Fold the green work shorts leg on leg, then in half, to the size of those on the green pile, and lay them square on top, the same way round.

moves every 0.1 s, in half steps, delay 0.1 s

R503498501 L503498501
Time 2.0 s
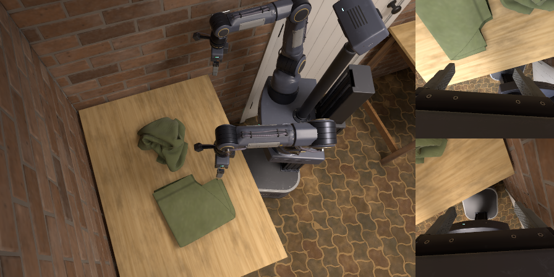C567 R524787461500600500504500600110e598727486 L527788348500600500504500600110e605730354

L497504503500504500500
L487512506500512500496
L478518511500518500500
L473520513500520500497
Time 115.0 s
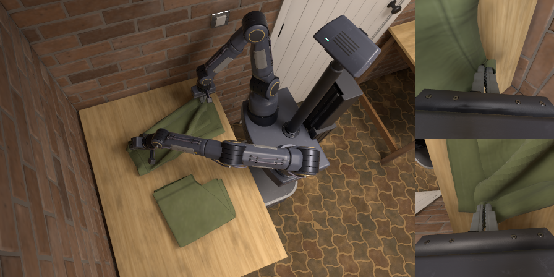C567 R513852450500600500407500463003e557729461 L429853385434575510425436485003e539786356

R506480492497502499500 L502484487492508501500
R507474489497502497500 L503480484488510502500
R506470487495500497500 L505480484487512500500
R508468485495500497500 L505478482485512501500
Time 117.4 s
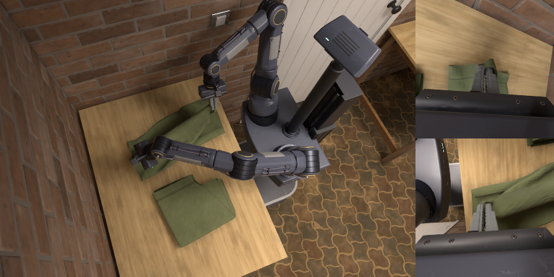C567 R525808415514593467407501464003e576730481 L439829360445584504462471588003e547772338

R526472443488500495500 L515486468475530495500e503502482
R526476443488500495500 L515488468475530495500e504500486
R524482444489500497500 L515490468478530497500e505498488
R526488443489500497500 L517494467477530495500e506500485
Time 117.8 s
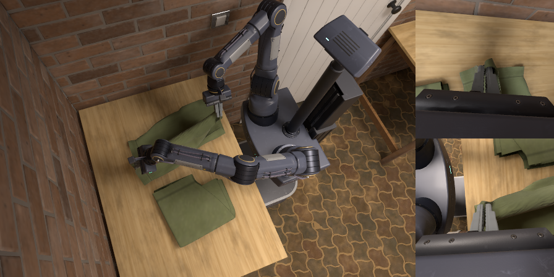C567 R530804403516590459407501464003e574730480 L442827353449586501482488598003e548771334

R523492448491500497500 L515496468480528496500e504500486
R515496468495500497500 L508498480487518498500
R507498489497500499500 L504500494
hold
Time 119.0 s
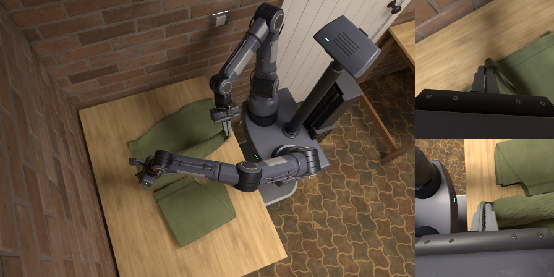C567 R540805379521583448407501464003e570728470 L448829339457590497527516595003e551772328

R524508444491500497500e491492461 L514510466481530494500
R524510446491500497500 L515510468481530494500
R523510448491500497500 L515512468481530494500
R522510451491500497500 L515510470483530493500
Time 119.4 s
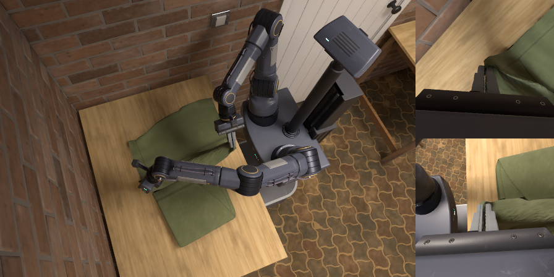C567 R544807369523579443407501464003e568726462 L450831333460592495546525585003e551772325

R521512453493500498500 L513512470485528494500
R521516455496500499500 L512512473485526494500
R521520455496500499500 L512512473487524494500
R522524457 L515514474490522495500
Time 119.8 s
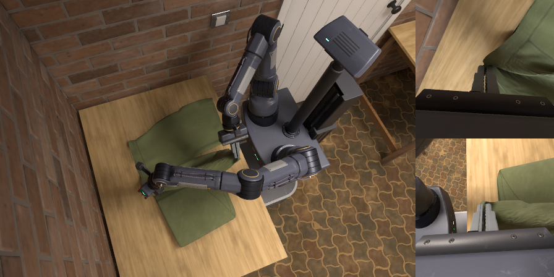C567 R549811357524576440407501464003e566726454 L453835326464593493565531569003e552774322

R520530458497500499500 L513516475492522494500
R519532460497500499500 L512516477492520494500
R517532467 L510516478492520494500
R514532472498500501500 L509514482492520494500
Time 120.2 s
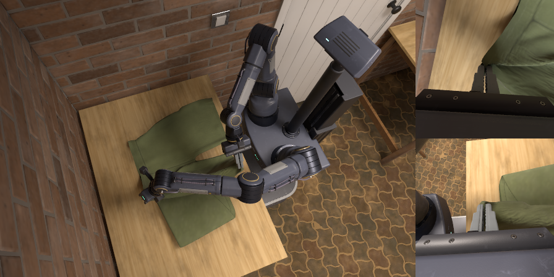C567 R553818349525575439407501463003e563727444 L455839320467594493576531556003e553775319

R512532479497500499500e486506464 L509510489492518494500
R508530485497500499500 L506508492492516494500
R507528489 L504506494492514496500
R504526492 L503506497496510499500
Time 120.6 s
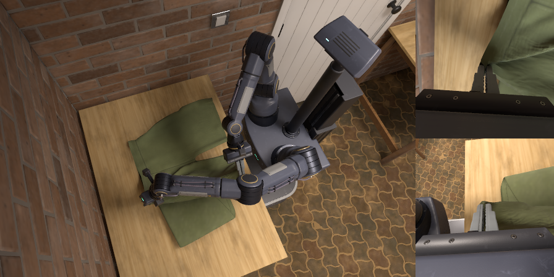C567 R554824346525575438407501464003e559729437 L456840319470595491583531547003e552777319

R504526494 L503504497497508499500
R505526496 L503504497497508499500
R503524497 L502504499497508499500
R504524499 L502502499497508499500
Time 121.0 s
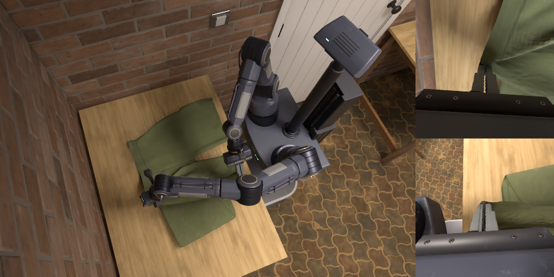C567 R555830344525575438407501463003e556731434 L456842318470595491586531541003e552778318

R504522499 L502502499499506498500
R502522499 L503502501499506498500
R502520499 L503502501497506499500
R501516502
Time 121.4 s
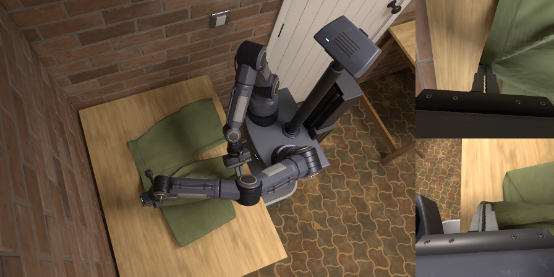C567 R555835344525575438407501464003e552733431 L457843318471595492588530537003e552779319

R503508501 L503498501500502500500
L503498501500502500500
hold
hold
hold
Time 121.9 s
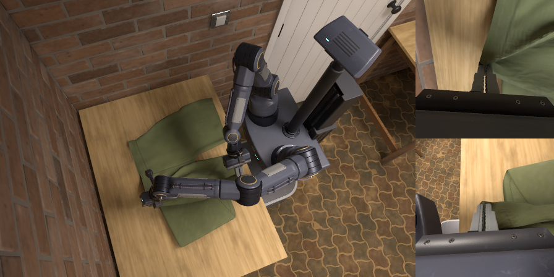C567 R555836344525575438407501463003e551734431 L457843318471595492589530536003e552779318

R501498504
R497496511 L501494508499502503500
R492494521 L499490515499504503500e499504498
R488490529498500501500 L496488520497506503500e499502503
R488490533 L496490520497508503500
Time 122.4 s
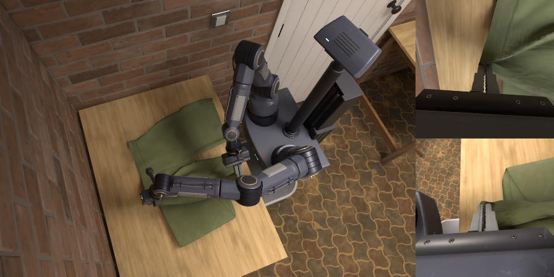C567 R553835347525574438407501463003e551733434 L456842320470595492589531533003e552778318

R487488538 L495486523497508505500
R487488538 L495486523497508505500
R484488541 L494486525497510505500
R483488544 L492486528497510505500
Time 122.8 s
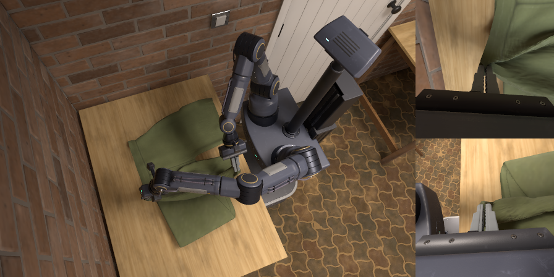C567 R549833356525574438407501464003e552731442 L454839325466594492590535527003e552777320

R483492545501500502500e512492530 L493486530496510506500
R481494546e511494528 L493486530496512506500
R482496548498496501500e506496530 L491488530496514506500
R481498550498492501500 L490488533496516506500
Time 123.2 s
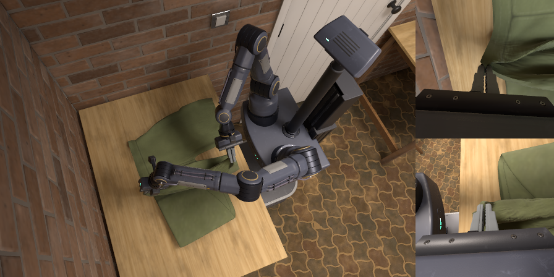C567 R545832366525574437407500463003e554730449 L452837331462592492590539517003e551775322

R481498552500490500500 L490490533496518506500
R480498555502486499500 L490488533494518508500
R480500555500484500500 L490488533494520508500
R478500556500486500500 L488488535494520506500
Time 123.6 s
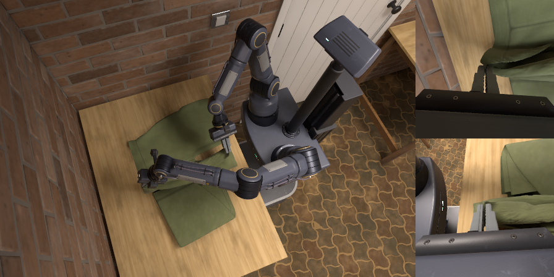C567 R539831379532574440412500453003e553730455 L449834339456590494590544501003e551774324

R478498556500486500500 L486492536494522506500
R479498557501484502500 L486492536494522508500
R480500555501484502500 L488492535494520508500
R481500557502484499500 L487494538494522506500
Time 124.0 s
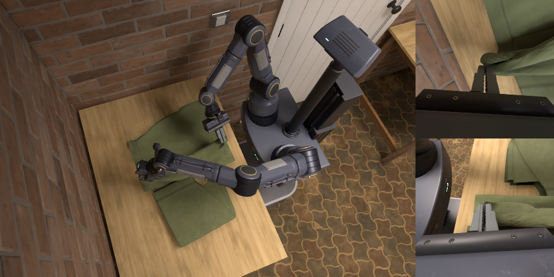C567 R534831390537574444417499444003e552731459 L446833346451587497587548487003e550775326

R481502557502480499500 L487498538492522507500
R481506557501476502500 L487502538492520509500
R481510557501474502500 L486506540492520509500
R481514557503474501500 L486510540490520508500
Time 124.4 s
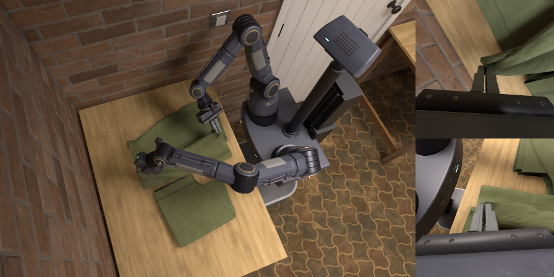C567 R529833404547575452429499429003e549732460 L441834356446584500580551468003e548776330

R481518557503474501500e470512485 L486512540490520508500
R480520555503476501500 L488514540492520509500
R483522552503476501500 L489516537492520509500
R485522549501476502500 L488518535492518507500e487526513
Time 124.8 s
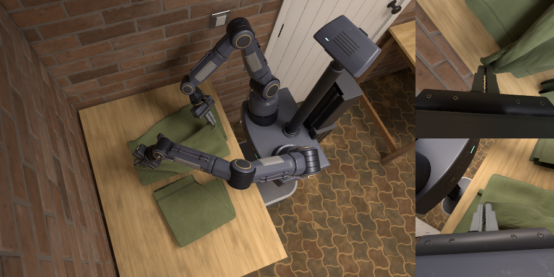C567 R525837414553575461441500419003e543735457 L439837363442582503572553455003e545779334

R484520547501476502500 L488516533492518507500
R485520545503478501500 L489516531492518507500
R486520542503478503500 L490516528492516507500
R488520540501476504500 L492518528492516507500
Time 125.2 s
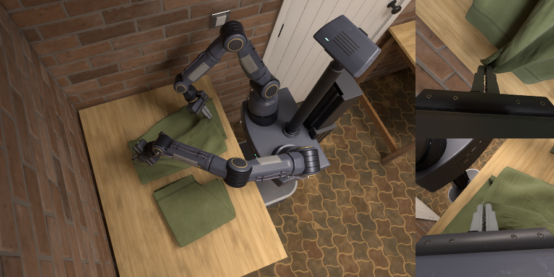C567 R520842424558576471456500410003e537738457 L435841370439579505564552443003e543783337

R489520537501478502500 L494518525492516507500
R490520533501480502500 L493520523491516505500
R491520530501480504500 L494520521491514505500
R492518528501482504500 L494520521494512506500
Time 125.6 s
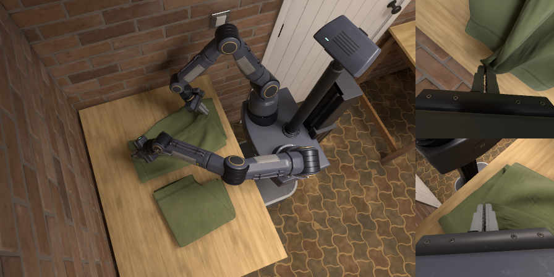C567 R517847431560577481471499404003e532742456 L433846375437577507554550433003e541787340

R494518527501484502500 L495518518494512506500
R495516523501484502500 L497516516493510504500
R494514519501486502500 L498516513495510504500
R497512516503488501500 L497512511495508504500
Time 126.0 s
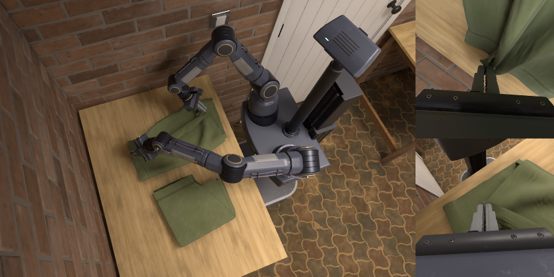C567 R516850437561578488482499402003e529744455 L432850379435576509547549426003e540790342

R499506511 L499506504
hold
L504498499
hold
